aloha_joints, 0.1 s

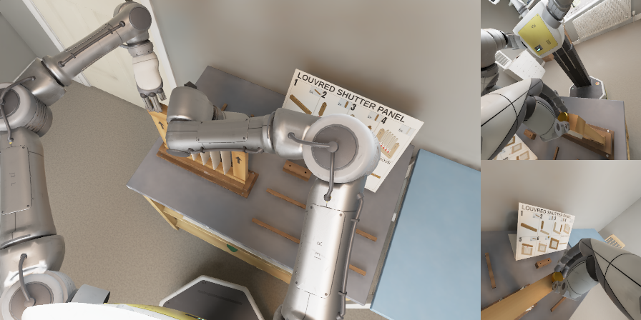R joints 117 28 -99 106 102 -98 161, 583 -6 319, 0 0 -100, 38 -93 0, 16, tips 16 35 134, 26 68 135, 7 67 135, -11 47 60. L joints 90 54 -75 70 134 -107 -107, 642 266 318, 0 -1 -100, 85 52 0, 16, tips 16 -34 134, 25 -66 135, 6 -67 135, -11 -47 60. Torso joints 735. Base. Camera 185 -133 1100, 40 12 -91, 26 -97 -2
[1.566, 0.948, -1.304, 1.224, 2.347, -1.875, -1.865, 0.16, 0.016, -0.034, 0.134, 0.025, -0.066, 0.135, 0.006, -0.067, 0.135, -0.011, -0.047, 0.060, 2.043, 0.496, -1.720, 1.846, 1.776, -1.713, 2.805, 0.16, 0.016, 0.035, 0.134, 0.026, 0.068, 0.135, 0.007, 0.067, 0.135, -0.011, 0.047, 0.060, 0.735, 0.000, 0.000, 0.000]

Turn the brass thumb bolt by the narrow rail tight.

[1.567, 0.946, -1.305, 1.223, 2.345, -1.875, -1.863, 0.03, 0.016, -0.033, 0.134, 0.025, -0.066, 0.135, 0.006, -0.067, 0.134, -0.011, -0.047, 0.060, 2.043, 0.495, -1.721, 1.844, 1.776, -1.714, 2.803, 0.03, 0.016, 0.034, 0.134, 0.026, 0.069, 0.135, 0.007, 0.068, 0.135, -0.011, 0.047, 0.060, 0.735, 0.000, 0.000, 0.000]
